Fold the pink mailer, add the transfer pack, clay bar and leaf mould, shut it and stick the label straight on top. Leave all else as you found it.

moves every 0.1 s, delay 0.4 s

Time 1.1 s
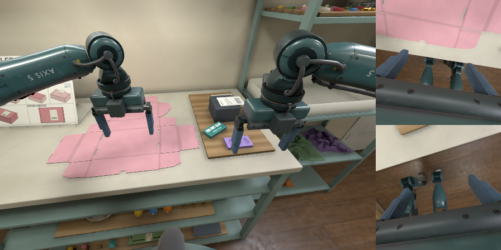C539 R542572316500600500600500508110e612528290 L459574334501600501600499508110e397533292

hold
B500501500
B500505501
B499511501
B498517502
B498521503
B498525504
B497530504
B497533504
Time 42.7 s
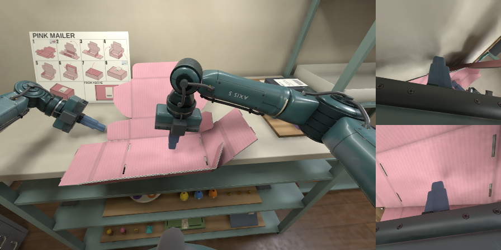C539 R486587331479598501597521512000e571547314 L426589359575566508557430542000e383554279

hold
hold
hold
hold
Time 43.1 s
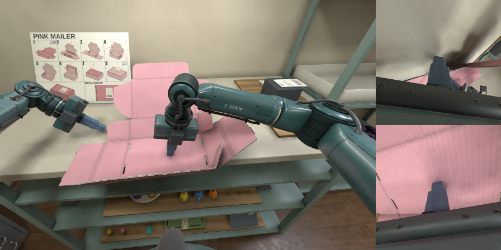C539 R485593331478598502597522512000e570552314 L426589359575566508558430542000e383554279

hold
L499501502
L499501503
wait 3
R500512507 L515504508
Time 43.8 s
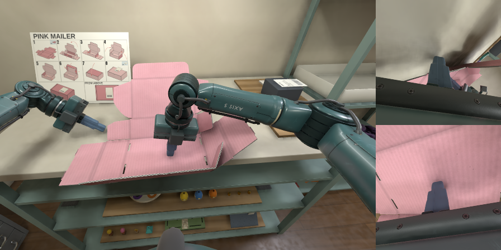C539 R485593331478598502597522512000e570552314 L426589359575566508558430542000e383554279

R499511513 L529506513
R499511513 L527499507
L515489496499499500500
L509478487e486489486
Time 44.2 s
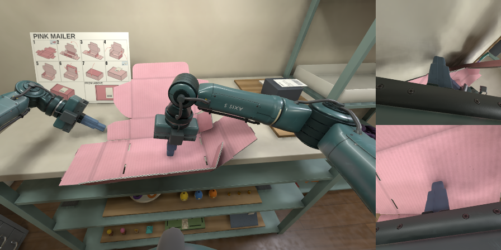C539 R485593331478598502597522512000e570552314 L426589359575566508558430542000e384554280

R501511504 L511473482e485487486
L519473482e488489488
L526477487e494493493
L533484494e501494502
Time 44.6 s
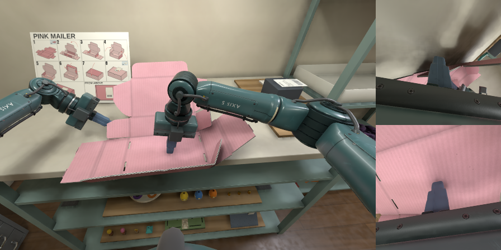C539 R485593334478598501597522512000e569551314 L435587360574566509558430542000e386554282

L536491500
L535500505
L529506508
L518506507
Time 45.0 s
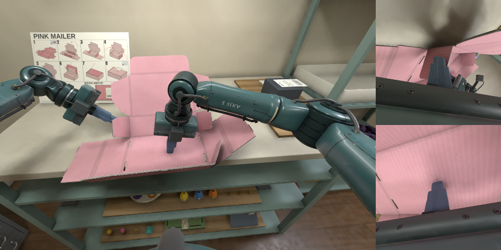C539 R485593334478598501597522512000e569551314 L444576353574567509558430542000e381549277

L503503503
L479499497
L459499494
L451507498
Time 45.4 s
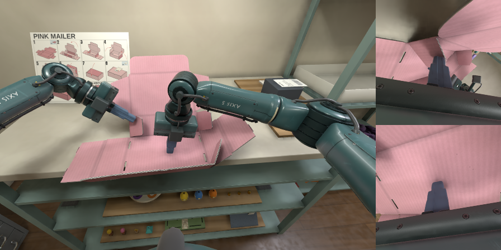C539 R484593334478598501597522512000e569551314 L457576354574566508558430542000e385549282

L456516501
L469515485
L481507464
L488501451e472494452
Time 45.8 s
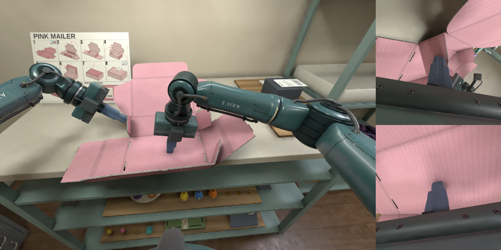C539 R485593334478598501597522512000e569551315 L447575353574566509557430542000e382549279

L490500448
L491500447
L492502447
L495505446
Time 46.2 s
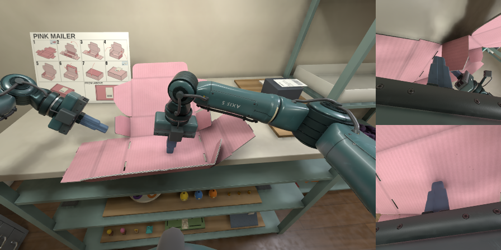C539 R485593334478598501597522512000e569551315 L435579343574566509558430542000e375551269

L499508448
L502510448
L506512451
L519513465
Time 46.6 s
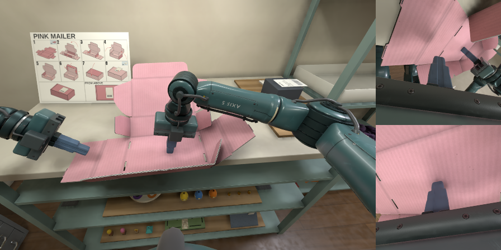C539 R485593334478598501597522512000e569551314 L432580321574567509558430542000e366547248

L530512483500501499500
L529506502
L519499517
L506490529
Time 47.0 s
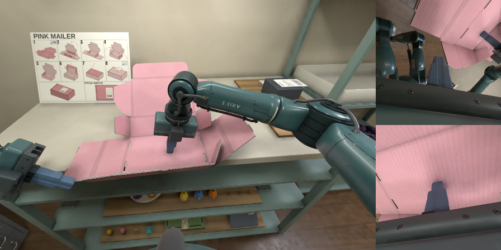C539 R485593334478598501597522512000e569551315 L433584299574567509558430542000e364541227

L499484536
L506483539e504509537
L516483537e507507541
L528487529e509506540
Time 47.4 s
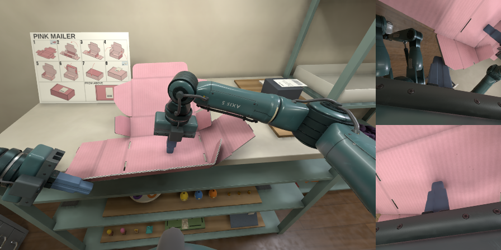C539 R485593334478598501597522512000e569551315 L443585301575566508558430542000e364542231

L535493520e511506537
L537499509500499500500e510505529
L533502502e507505519
L520504499e504502510
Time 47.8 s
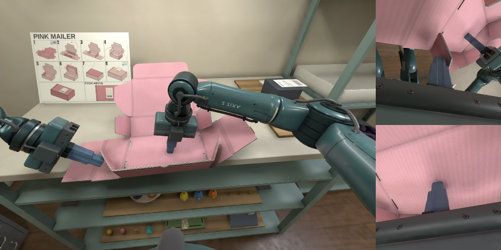C539 R485593334478598501597522512000e569551314 L448578315575566508558430542000e366547245

R501511502500499499500 L504502499
L478500500
L457499499
L452503489499501500500
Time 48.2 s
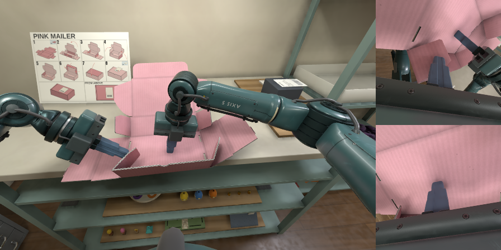C539 R485593334478598501597522512000e569551314 L462577318574566508558430542000e370549258

L459504481499504502511
L472487491498512509500
L483468509497520515518
L493466526497522517500
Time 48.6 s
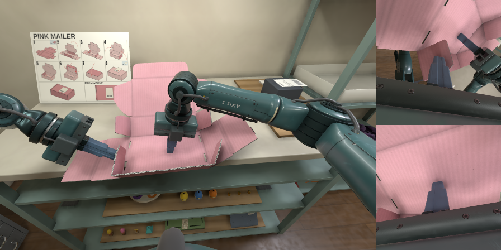C539 R485593334478598501597522513000e569551314 L451577317574566509557430542000e368548253

L498476537497521516507e530487570
L501488547497519514500
L504496553498517513507
L506500556500515512500
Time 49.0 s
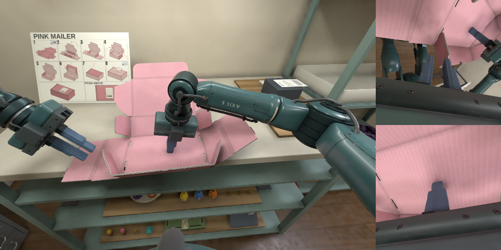C539 R485593334478598501597522513000e569551314 L440569315565576493574440531019e367545252

L506500557504513511507
L505501557508511510500
L505501553510509510500
L503500534507505507500
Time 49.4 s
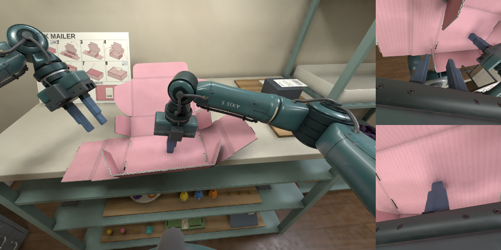C539 R485593334478598501597522513000e569551314 L441564334545586476589456511033e382541280

L502500515504502504500
hold
hold
hold
